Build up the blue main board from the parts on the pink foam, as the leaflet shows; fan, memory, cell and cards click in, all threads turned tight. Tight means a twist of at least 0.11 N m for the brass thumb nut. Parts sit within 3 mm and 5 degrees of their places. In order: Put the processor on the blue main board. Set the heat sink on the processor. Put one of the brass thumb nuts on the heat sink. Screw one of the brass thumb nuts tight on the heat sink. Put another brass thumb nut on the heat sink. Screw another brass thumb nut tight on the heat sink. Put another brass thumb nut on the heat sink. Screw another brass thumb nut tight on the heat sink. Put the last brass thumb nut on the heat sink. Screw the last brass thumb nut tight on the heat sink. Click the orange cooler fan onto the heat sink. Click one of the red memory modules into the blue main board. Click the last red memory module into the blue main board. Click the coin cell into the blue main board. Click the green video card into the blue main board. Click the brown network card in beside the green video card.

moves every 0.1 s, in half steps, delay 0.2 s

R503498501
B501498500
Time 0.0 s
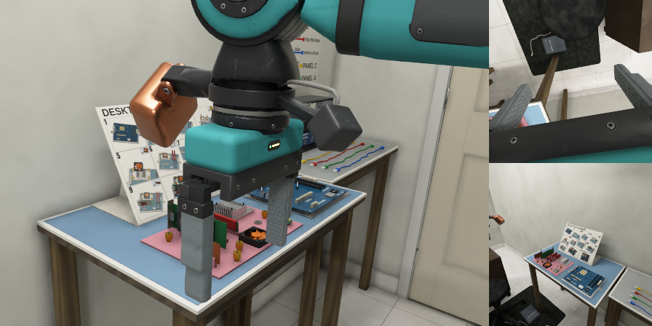C516 R506550333500600500444500417110

B505493500
B511485500
B518477500
B523469500
R503496501 B528462500
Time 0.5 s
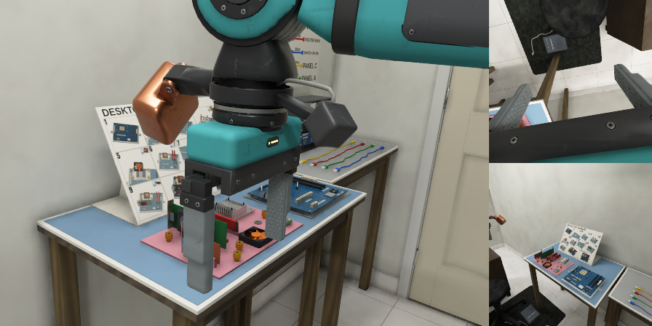C516 R506551338500600500444500417110

B532456500
B536451500
B539447499
B541444499
B543441499
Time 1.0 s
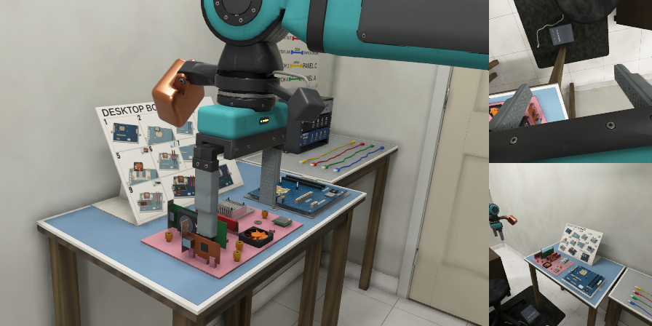C516 R505550368500600500444500417110

B544440500
B544440500
B544441500
B542442499
B540445499
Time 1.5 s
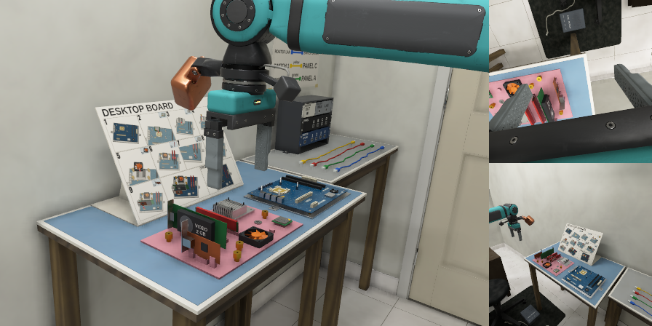C516 R504550401500600500444500417110

B537450500
B533455500
B529461500
B524467500
B519475500
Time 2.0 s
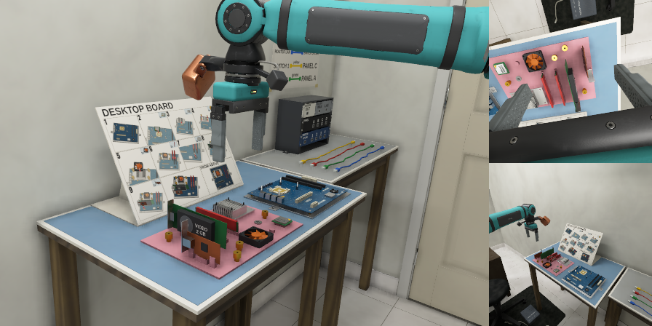C516 R503550436500600500444500417110

B513483500
B507491500
hold
hold
hold
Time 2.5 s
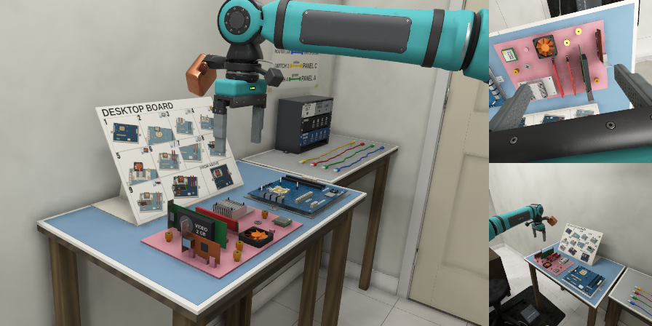C516 R502550446500600500444500417110

hold
hold
hold
R504486499
R507474500
R513454498
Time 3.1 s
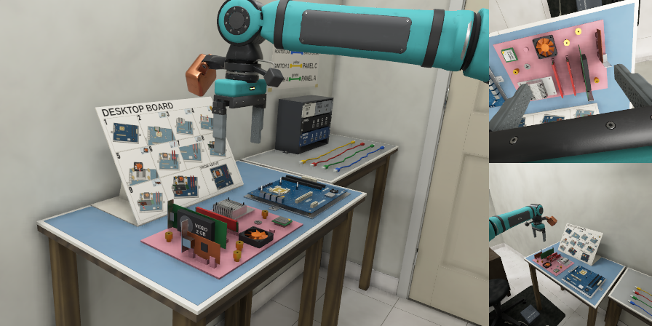C516 R502550446500600500444500417110

R525438498
R546426493500502500500
R565422489500504500500
R573426486
R571438487
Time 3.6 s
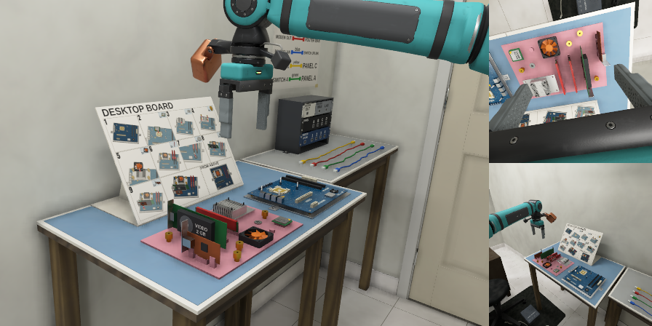C516 R506542445500600500443500418110

R556456490500502500500
R541470493
R525482497
hold
R507494500
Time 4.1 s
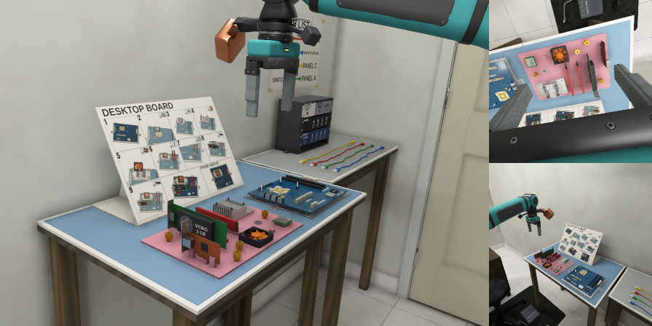C516 R517532443500600500442500419110

R504496499
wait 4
R506494501
hold
hold
hold
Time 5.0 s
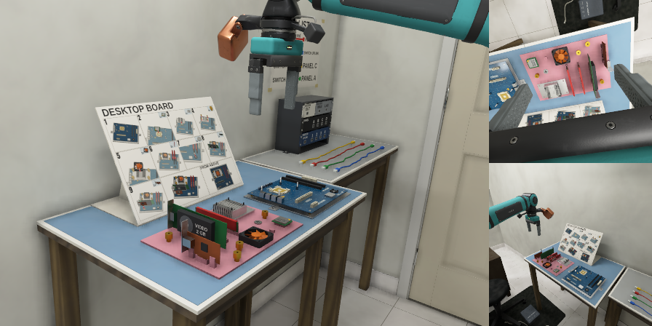C516 R518531443500600500442500419110

hold
E502500
E519504
E549510
E581517
E601522
E599521
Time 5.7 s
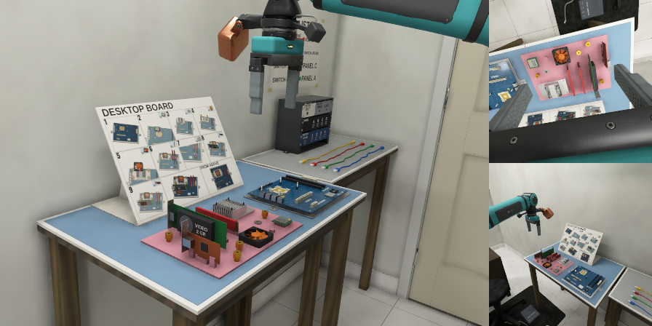C516 R518531443500600500442500419110

E575516
hold
hold
hold
hold
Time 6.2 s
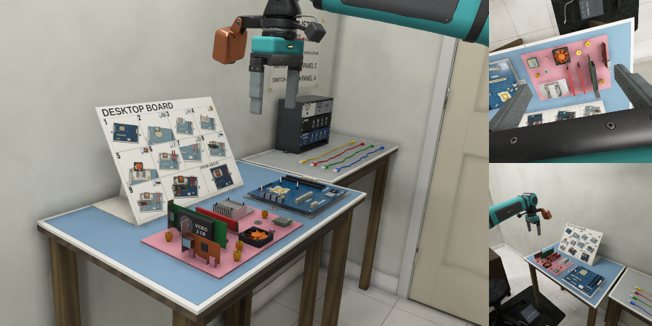C516 R518531443500600500442500419110

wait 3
E491506
E470521
E438542
E403565
E373585
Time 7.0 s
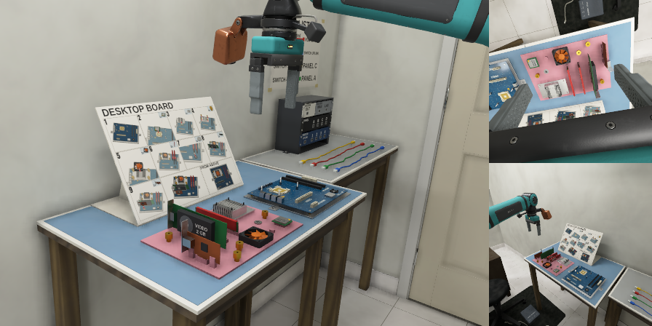C516 R518531443500600500442500419110

E353599
E345604
E350601
E367590
E394571
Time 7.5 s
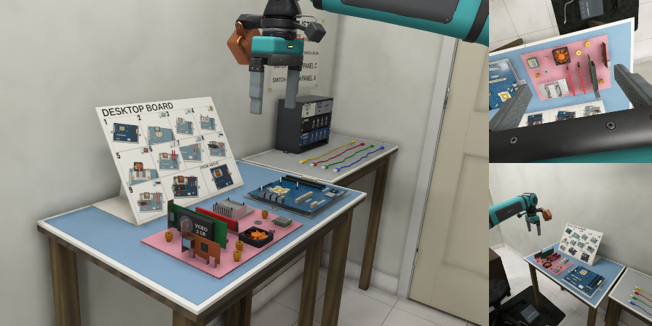C516 R518531443500600500442500419110

E431547
hold
hold
hold
hold
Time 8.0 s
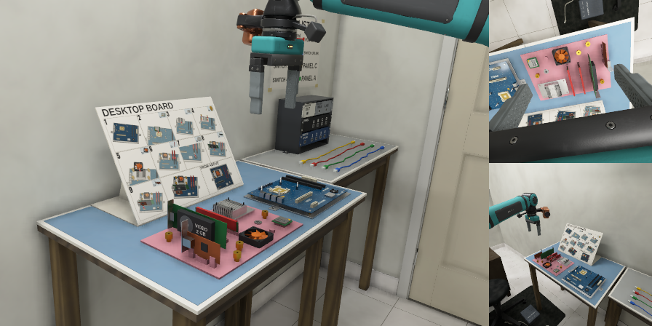C516 R518531443500600500442500419110

hold
hold
R507508510500500500460
R511520522500500500460
R518542543498500501460
R523562564498500501461
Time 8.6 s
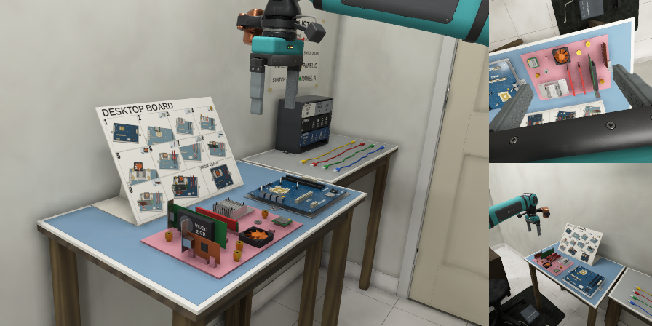C516 R518532444500600500442500419084

R530586586
R536604604
R540618616
R542626619
R541634615
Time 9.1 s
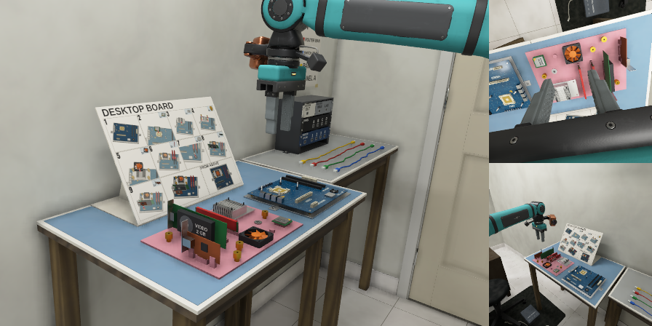C516 R523546457500600499442499419045

R538642604503500501500
R534650590
R527654573
R520642554
R514624534
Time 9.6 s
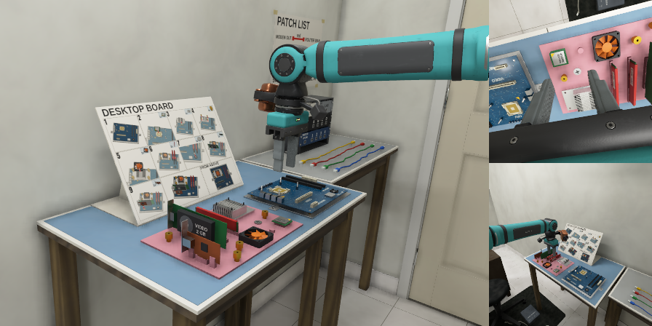C516 R530575479500600499442499419045

R510592518
R506566508
R502538503
hold
hold
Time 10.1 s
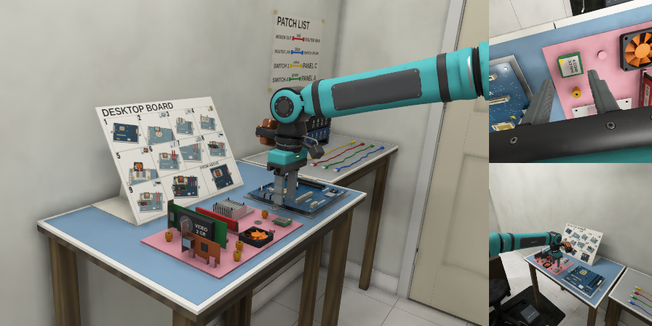C516 R531593483500600500442500419045

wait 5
R500496497
hold
hold
R502506499
R502518499
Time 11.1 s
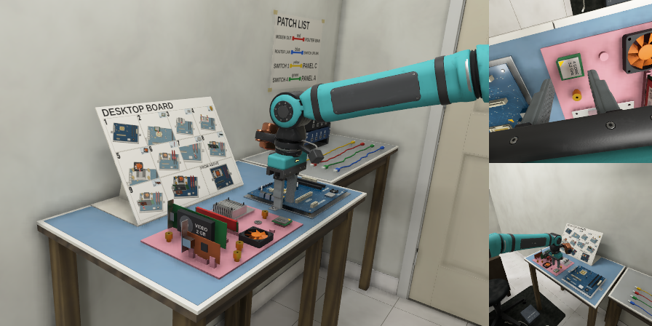C516 R531594483500600500442500419045

R502532499
R502540499
R503542498
R503540498
R502532499
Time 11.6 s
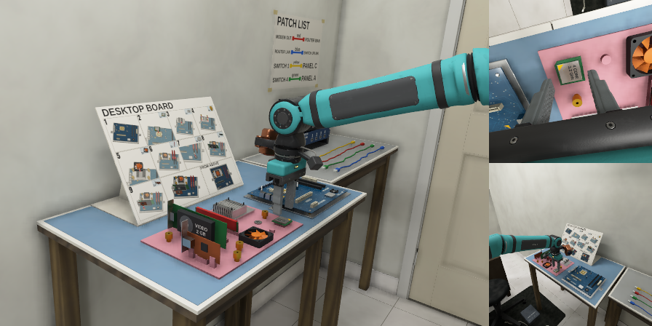C516 R531600483500600500442500419045

R502522499
R502514499
hold
hold
hold
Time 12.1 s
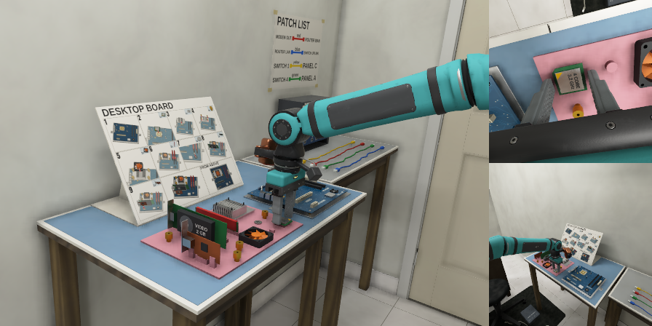C516 R531605483500600500442500419045

hold
R502496499500500500495
hold
R502496499500500500495
hold
R500498500500500500495
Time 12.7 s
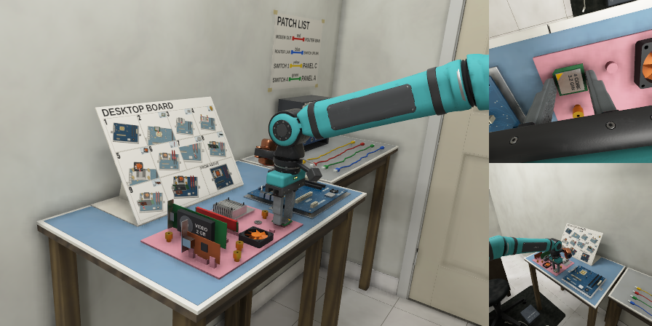C516 R531605483500600500442500419036

hold
R500498500500500500495
R502498499
R502490499
R502478503500504500500
R502464513500512500500
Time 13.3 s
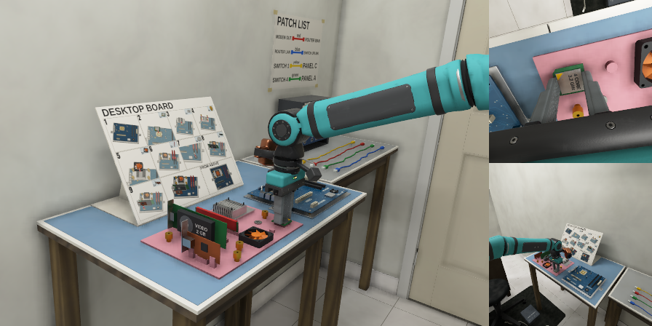C516 R531605483500600500442500419031

R503452532500528500500
R504452556500548500500
R503458582500568500500
R505470601500582500500
R504478613500592500500
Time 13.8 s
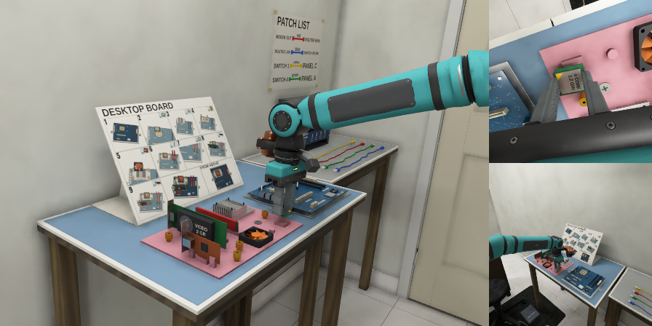C516 R531598488500600500430500429031

R504484616501596498500
R505486617501598498500
R506488616501596498500
R506488616500596500500
R506490616500596500500
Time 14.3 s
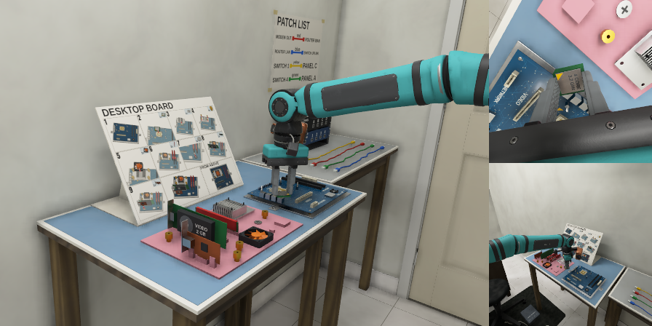C516 R532595507500600500403500474031

R505496616502596500500
R505506606502588500500
R504522587502574500500
R503532563500554500500
R503536539500534500500
